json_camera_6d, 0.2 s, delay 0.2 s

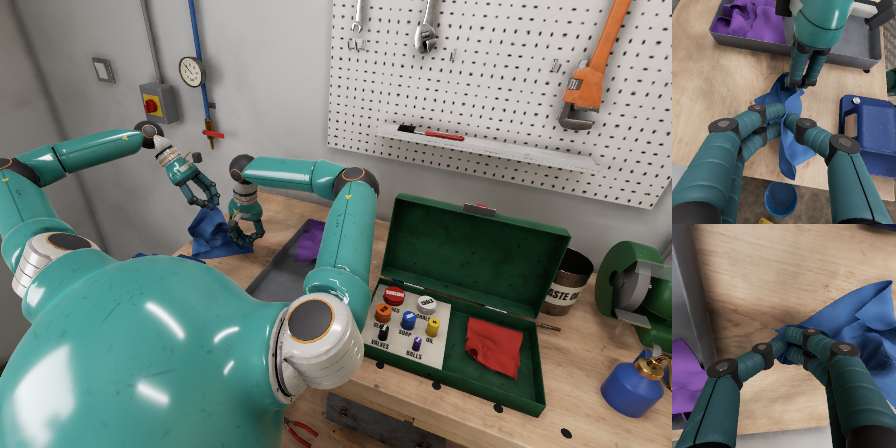R -254 44 998, -15 75 65, -97 -24 6, 0, tips 0 -7 143, 12 7 145, -12 9 145. L -350 -56 988, 59 75 30, -25 52 -82, 0, tips 0 8 144, 12 -7 145, -12 -7 145. Base. Camera 665, 5 -83 -55
{"right": {"position": [-0.254, 0.044, 0.998], "rotation": [-0.202, 0.619, -0.759, -0.968, -0.244, 0.058], "gripper": 0.000, "thumb": [0.000, -0.007, 0.143], "index": [0.012, 0.007, 0.145], "middle": [-0.012, 0.009, 0.145]}, "left": {"position": [-0.350, -0.056, 0.988], "rotation": [0.772, -0.406, -0.490, -0.248, 0.517, -0.819], "gripper": 0.000, "thumb": [0.000, 0.008, 0.144], "index": [0.012, -0.007, 0.145], "middle": [-0.012, -0.007, 0.145]}, "base": [0.000, 0.000, 0.000]}

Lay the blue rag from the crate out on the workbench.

{"right": {"position": [-0.254, 0.044, 0.998], "rotation": [-0.202, 0.619, -0.759, -0.968, -0.244, 0.058], "gripper": 0.000, "thumb": [0.000, 0.007, 0.135], "index": [0.012, -0.004, 0.139], "middle": [-0.012, -0.003, 0.140]}, "left": {"position": [-0.353, -0.060, 0.988], "rotation": [0.772, -0.406, -0.490, -0.248, 0.517, -0.819], "gripper": 0.000, "thumb": [0.000, 0.009, 0.144], "index": [0.012, -0.007, 0.146], "middle": [-0.012, -0.007, 0.146]}, "base": [0.000, 0.000, 0.000]}
